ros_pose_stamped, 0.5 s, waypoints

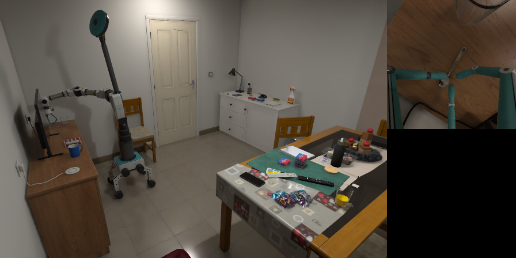R 710 -415 829, 0 0 -100, -24 97 -1, 25, tips 0 -19 166, 16 9 166, -16 9 166. Base. Camera 555 2446 1718, -48 -79 -37, -85 53 -1
pose: {position: {x: 0.7102, y: -0.4153, z: 0.8289}, orientation: {x: -0.120, y: 0.993, z: -0.003, w: 0.001}}
gripper: {position: 0.0247}
thumb: {thumb_x: 0.0000, thumb_y: -0.0191, thumb_z: 0.1665}
index: {index_x: 0.0157, index_y: 0.0091, index_z: 0.1665}
middle: {middle_x: -0.0164, middle_y: 0.0095, middle_z: 0.1664}
base: {forward: 0.0000, left: 0.0000, turn_left: 0.000}

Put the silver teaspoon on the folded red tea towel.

pose: {position: {x: 0.7102, y: -0.4139, z: 0.7879}, orientation: {x: -0.120, y: 0.993, z: -0.003, w: 0.001}}
gripper: {position: 0.0270}
thumb: {thumb_x: 0.0000, thumb_y: -0.0196, thumb_z: 0.1678}
index: {index_x: 0.0178, index_y: 0.0097, index_z: 0.1672}
middle: {middle_x: -0.0166, middle_y: 0.0095, middle_z: 0.1665}
